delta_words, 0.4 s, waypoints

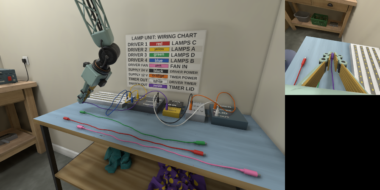R -354 244 731, -60 75 28, 38 -3 92, 12. Camera 1155, 0 29 96, 100 0 0

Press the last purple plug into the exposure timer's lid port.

R right 17 up 20 near 144 tipnear 5 ccw 1 tipright 15 close 12
